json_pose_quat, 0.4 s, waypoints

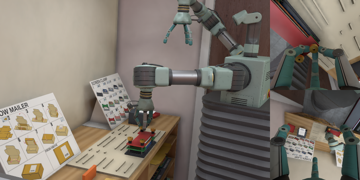R 382 1 512, 0 0 -100, 0 100 0, 142, tips 0 -82 147, 71 41 147, -71 41 147. L 449 219 86, 0 0 -100, 100 6 0, 12, tips 0 16 145, 18 -13 145, -5 -2 145. Base. Camera -283 1517 577, 51 -84 -20, -85 -53 6
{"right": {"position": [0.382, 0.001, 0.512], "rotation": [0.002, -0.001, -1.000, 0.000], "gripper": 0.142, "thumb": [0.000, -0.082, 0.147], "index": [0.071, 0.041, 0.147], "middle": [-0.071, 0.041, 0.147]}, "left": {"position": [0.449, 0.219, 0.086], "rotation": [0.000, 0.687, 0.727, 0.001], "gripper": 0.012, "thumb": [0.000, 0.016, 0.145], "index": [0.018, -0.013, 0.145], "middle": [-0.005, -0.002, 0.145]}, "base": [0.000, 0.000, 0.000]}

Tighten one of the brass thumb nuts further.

{"right": {"position": [0.381, 0.001, 0.512]}, "left": {"position": [0.450, 0.220, 0.088], "rotation": [0.000, 0.766, 0.643, 0.002], "gripper": 0.000, "thumb": [0.000, -0.002, 0.136], "index": [-0.003, 0.005, 0.132], "middle": [0.017, 0.008, 0.128]}}
